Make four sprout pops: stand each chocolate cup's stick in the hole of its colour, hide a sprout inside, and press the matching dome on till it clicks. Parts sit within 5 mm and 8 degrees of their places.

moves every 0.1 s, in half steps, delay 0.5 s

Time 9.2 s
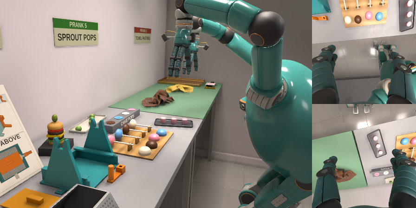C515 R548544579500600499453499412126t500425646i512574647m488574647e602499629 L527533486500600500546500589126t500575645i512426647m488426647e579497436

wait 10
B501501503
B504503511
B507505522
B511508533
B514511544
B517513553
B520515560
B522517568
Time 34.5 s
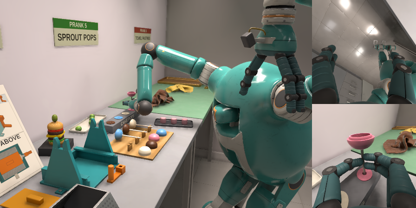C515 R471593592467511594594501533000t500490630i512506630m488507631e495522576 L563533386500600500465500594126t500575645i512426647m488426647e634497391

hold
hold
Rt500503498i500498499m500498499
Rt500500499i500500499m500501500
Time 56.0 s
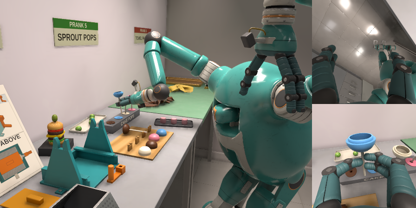C515 R459582547415529544546499589001t500489629i512507630m488507630e498511571 L563533386500600500465500594126t500575645i512426647m488426647e634497391

Rt500504499i500496497
hold
hold
R498502500
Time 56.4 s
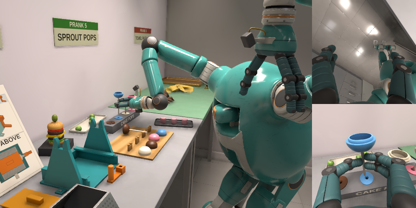C515 R457585553413516546547500588001t500489629i512507630m488507630e496515569 L563533386500600500465500594126t500575645i512426647m488426647e634497391

R499504502
R501512504498500499500
R501518504495500497500
R500522502
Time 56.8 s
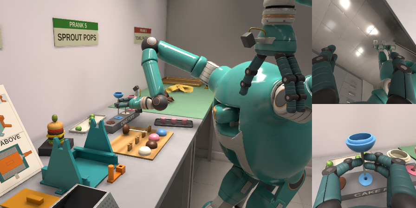C515 R457585554413516546547500589001t500489630i512507630m488507631e496515569 L563533386500600500465500594126t500575645i512426647m488426647e634497391

R498524500
R500526500
R500528500
R500528500
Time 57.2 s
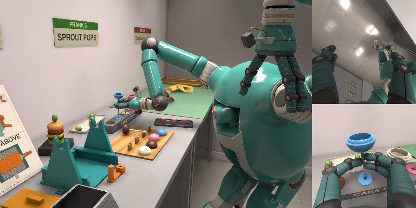C515 R457587555413517546547501588001t500489630i512507630m488507631e496516570 L563533386500600500465500594126t500575645i512426647m488426647e634497391

R500526500
R500518500
R500510500
hold
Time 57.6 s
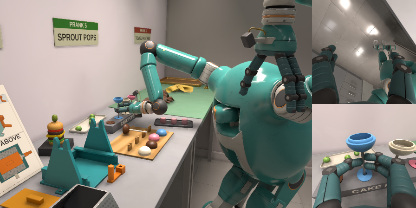C515 R457593555413518546547501588001t500489630i512507630m488507631e494521568 L563533386500600500465500594126t500575645i512426647m488426647e634497391

hold
Rt500503498i500497498m500497498
Rt500501499i500499499m500499499
Rt500499500i500501500m500501500
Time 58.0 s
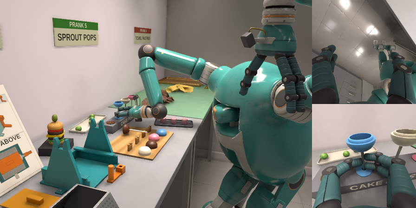C515 R457597555413518546547501588001t500489630i512507630m488507631e492524567 L563533386500600500465500594126t500575645i512426647m488426647e634497391

Rt500498500i500502500m500502500
Rt500497500i500503500m500504500
Rt500496500i500504500m500505500
Rt500492500i500509500m500510500
Rt500494500i500508500
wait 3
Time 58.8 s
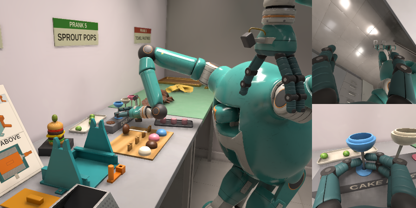C515 R457597555413518546547501588008t500486630i512511630m488511631e492524567 L563533386500600500465500594126t500575645i512426647m488426647e634497391

hold
hold
hold
R502500500
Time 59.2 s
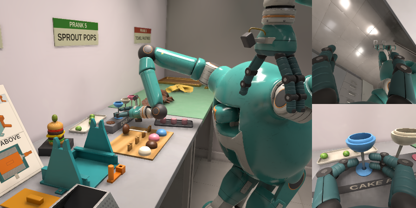C515 R457597555413518546547501588022t500480630i512518630m488519631e492524567 L563533386500600500465500594126t500575645i512426647m488426647e634497391

R507498496
R513496493
R525492486498500499500
R536488479497500497500
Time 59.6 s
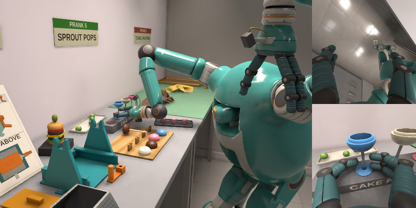C515 R457597555413518546547501588022t500480630i512518630m488519631e492524567 L563533386500600500465500594126t500575645i512426647m488426647e634497391

R539482474496498491500
R539480473494498485500e509472494
R531480472491500478500
R520482473489498470500
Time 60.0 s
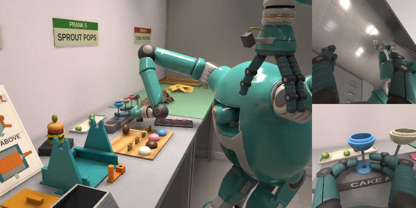C515 R461596552413519545547502588022t500480630i512519630m488519631e492524566 L563533386500600500465500594126t500575645i512426647m488426647e634497391

R513484475486496466500
R511484475486496466500
R508484473486498464500
R508488473486498464500
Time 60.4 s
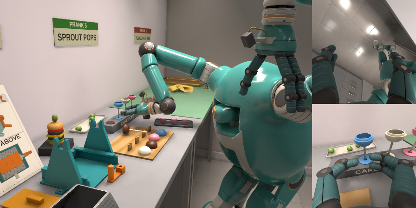C515 R468592546416533543546501589022t500480630i512519630m488519631e494519565 L563533386500600500465500594126t500575645i512426647m488426647e635496391

R508490473484496465500
R508494473484496465500
R508494472486496464500
R508496472485496462500
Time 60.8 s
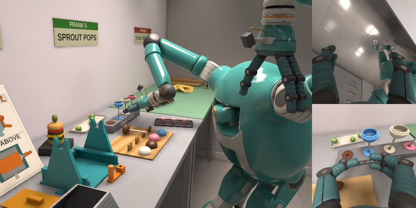C515 R471589540427558536544499590022t500480630i512519630m488519631e500510575 L563533386500600500465500594126t500575645i512426647m488426647e635496391

R508496472483496463500
R508498473484496465500
R506500474486496464500e506500509
R506500474486496464500
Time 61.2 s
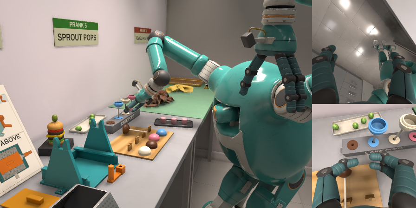C515 R473588535442577528541498591022t500480630i512519630m488519631e504508584 L563533386500600500465500594126t500575645i512426647m488426647e635496391

R508502473486496464500
R508504473486498464500
R506510474486498464500
R506512474484496465500
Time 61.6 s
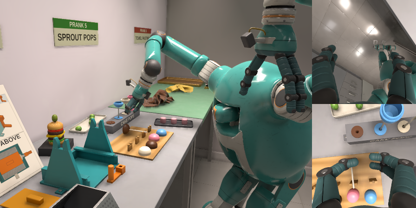C515 R475588528468593515537498593022t500480630i512519630m488519631e506508588 L563533386500600500465500594126t500575645i512426647m488426647e634497391

R506514474486496466500
R507514476487498470500
R507512478490498476500
R506510482492498483500
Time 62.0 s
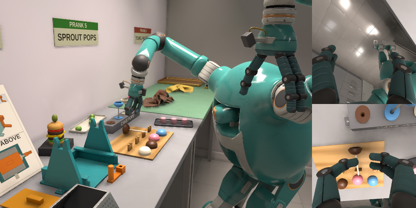C515 R477589523490599505535499593022t500480630i512519630m488519631e504510588 L564532386500600500465500594126t500575645i512426647m488426647e634497391

R504506489496500491500
hold
R500502500
hold
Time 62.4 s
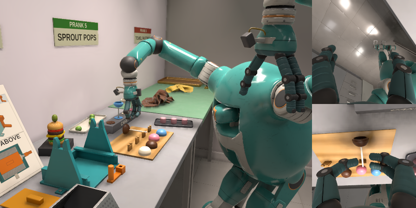C515 R479592517514599495533500594022t500480630i512519630m488519631e501515585 L563533386500600500465500594126t500575645i512426647m488426647e634497391

hold
hold
R502506500
R504516499500498500500
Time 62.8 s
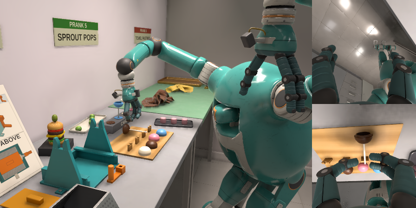C515 R480593516516598494533501594022t500480630i512519630m488519631e500516585 L563533386500600500465500594126t500575645i512426647m488426647e634497391

R506534499
R507548496t500506499i500496500m500496500e491510488
R507552496i500495500m500495500
R508544498t500505500m500495500
R506528499t500503500i500495500m500495500
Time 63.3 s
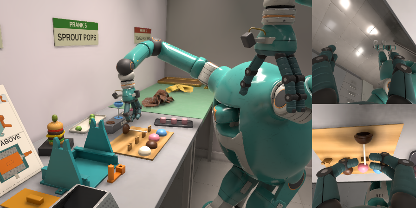C515 R480595516516598494533500594022t500480630i512519630m488519631e500517584 L563533386500600500465500594126t500575645i512426647m488426647e634497391

R504514499t500502500i500495500m500495500
Rt500503500i500495500m500495500
R500502500t500503500i500495500m500495500
Rt500504500i500495500m500495500
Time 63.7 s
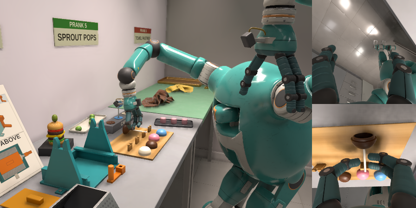C515 R482605515517598494532500595012t500485629i512514630m488514631e498519582 L563533386500600500465500594126t500575645i512426647m488426647e634497391

Rt500499500i500495500m500499500
Rt500501499i500499499m500499499
Rt500503497i500499498m500498498
Rt500505497i500499498m500497498
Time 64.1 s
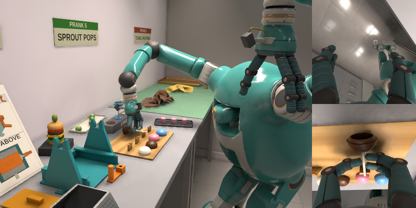C515 R482607515516598494532500595003t500488630i512508631m488509631e497520582 L563533386500600500465500594126t500575645i512426647m488426647e634497391

R500498500
R500496500t500505498i500497499m500496499
R500490500
R500484500i500496498m500496498
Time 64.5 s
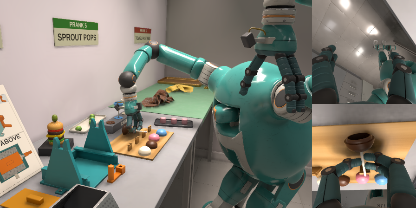C515 R482607515516598494532500595003t500488630i512507630m488508631e497520582 L563533386500600500465500594126t500575645i512426647m488426647e634497391

R498476500502500500500
R498470500503500503500
R495466503504500509500
R491468506508500515500
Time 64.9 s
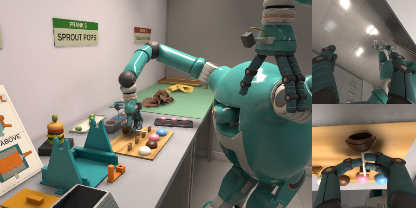C515 R482605515516598494532500595002t500489629i512508631m488508631e498520583 L563533386500600500465500594126t500575645i512426647m488426647e634497391

R486474509509502522500
R482478512513502530500
R479480515514502534500e512468491
R478482513514502536500
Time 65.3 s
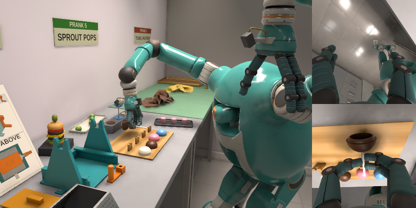C515 R481600515513599496532500595001t500489629i512508630m488508630e499517583 L563533386500600500465500594126t500575645i512426647m488426647e634497391

R478482513515504538500
R476482514517504537500
R477482516516504535500
R477482516516502535500
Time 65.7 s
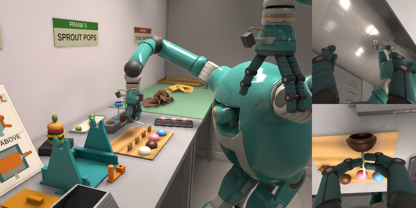C515 R477595518493600505534498594001t500489629i512508630m488508630e501511583 L563533386500600500465500594126t500575645i512426647m488426647e634497391

R479484515517502537500
R478484513515502538500
R476484514514502536500
R477484516516504535500
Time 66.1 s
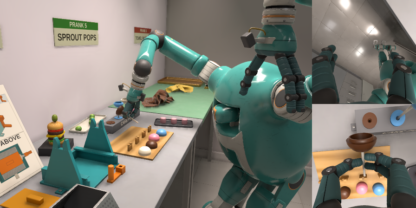C515 R472590521467593516537497593001t500489629i512508630m488508630e503507579 L563533386500600500465500594126t500575645i512426647m488426647e634497391

R477486516517504537500e489506470
R476486514515502538500e485514473
R477490516514502536500
R475492516516504535500
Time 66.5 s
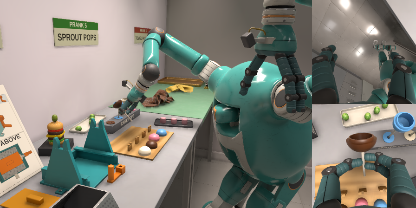C515 R466586525444578527539497592001t500489629i512508630m488508630e503504574 L563533386500600500465500594126t500575645i512426647m488426647e634497391

R473500517516504535500
R473506517515504538500
R471512517514502534500
R471514517513502530500e487528454
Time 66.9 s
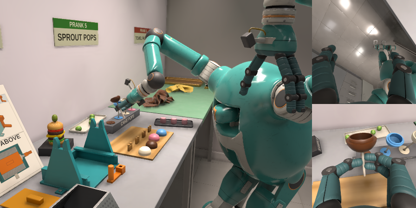C515 R460583529425554537543497590001t500489629i512508630m488508630e500506568 L563532386500600500465500594126t500575645i512426647m488426647e635496391

R475512516510502524500e492518459
R480510513508502519500e493516471
R487506507e495516487
R495506505503500503500
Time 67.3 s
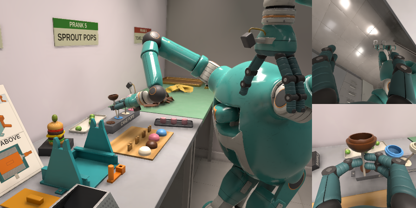C515 R454583532416531543545498589001t500489629i512508630m488508630e497511558 L563533386500600500465500594126t500575645i512426647m488426647e635497391

hold
hold
hold
R500502500498500499500
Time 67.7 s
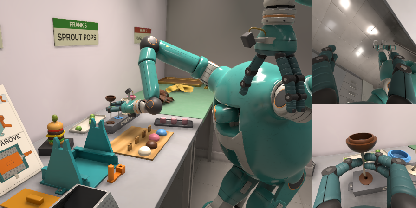C515 R450585535413517546547499589001t500489629i512508630m488508630e495515552 L563533386500600500465500594126t500575645i512426647m488426647e635497391

R500506502495500497500
R501514504495500497500
R501522504497500497500
R500526502
R500528502
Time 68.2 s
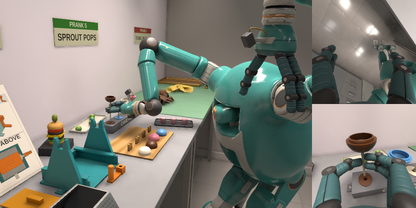C515 R450585535413516546546499589001t500489629i512508630m488508630e495516552 L563533386500600500465500594126t500575645i512426647m488426647e634497391

R500532500
R500532500
R500524500
R500516500
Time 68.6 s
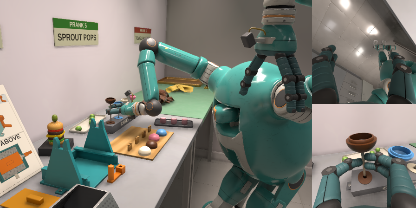C515 R450589536413519545546500589001t500489629i512508630m488508630e494518553 L563533386500600500465500594126t500575645i512426647m488426647e634497391

hold
hold
hold
Rt500502499i500498499m500499500
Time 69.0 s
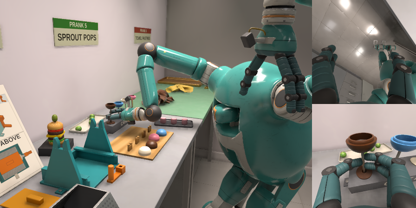C515 R450596536413519545546500589001t500489629i512508630m488508630e492523551 L563533386500600500465500594126t500575645i512426647m488426647e634497391

Rt500499500i500499500m500499500
Rt500498500i500502500m500501500
Rt500497500i500503500m500503500
Rt500497500i500504500m500504500
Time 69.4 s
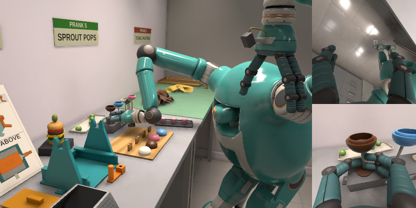C515 R450597536413519545546500589001t500489629i512508630m488508630e492524550 L563533386500600500465500594126t500575645i512426647m488426647e634497391

Rt500493500i500509500m500509500
Ri500509500m500509500
hold
hold
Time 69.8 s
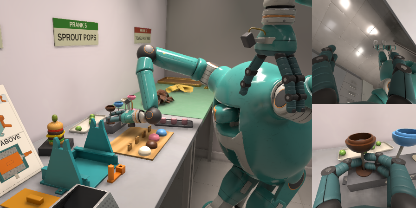C515 R450597536413519545546500589004t500487630i512509631m488508631e492524550 L563533386500600500465500594126t500575645i512426647m488426647e634497391

hold
hold
hold
hold
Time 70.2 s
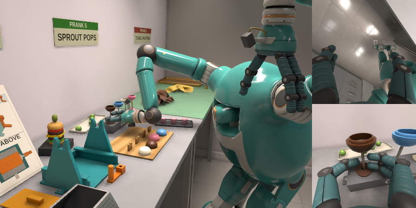C515 R450597536413519545546500589021t500480630i512518630m488518631e492524550 L563533386500600500465500594126t500575645i512426647m488426647e634497391

hold
R503500497
R511498495
R521492491498500499500
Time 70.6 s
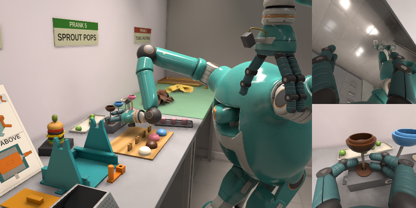C515 R450597536413519545546500589022t500480630i512519631m488519631e492524550 L563533386500600500465500594126t500575645i512426647m488426647e634497391

R529484485
R535474482497502495500
R533462482493502489500
R524450490488504484500t500496500i500504500m500504500
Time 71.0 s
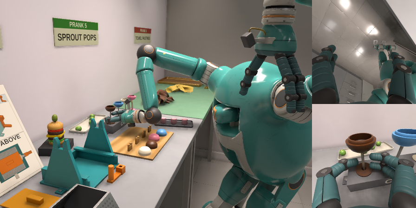C515 R451597536413519545546500589023t500479630i512519631m488519631e492524550 L563533386500600500465500594126t500575645i512426647m488426647e634497391

R512440497482506477500e526434558
R499432504480506474500e534430576
R490428509479506470500
R484438512479506470500i500501500
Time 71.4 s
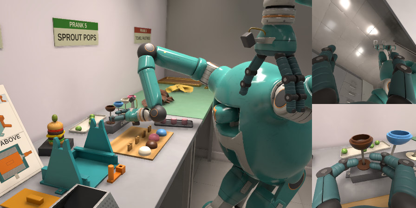C515 R458591532414525545547501588023t500479630i512519631m488519631e494519550 L563533386500600500465500594126t500575645i512426647m488426647e634497391

R477452516480506474500
R477468516485504481500
R484480510491502488500
R493488506494500493500
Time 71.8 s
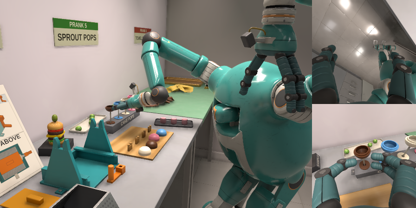C515 R459578532423547544551504586030t500476630i512523631m488523631e500505566 L563533386500600500465500594126t500575645i512426647m488426647e634497391

R497494503
hold
hold
hold
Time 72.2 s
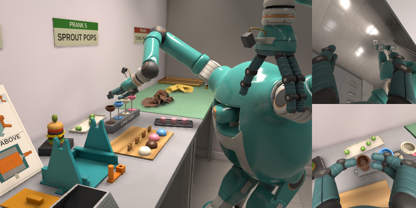C515 R455571535432562540555506584031t500475630i512523631m488523631e505503579 L563533386500600500465500594126t500575645i512426647m488426647e634497391

hold
hold
R500502502
hold
R500500500500502500500
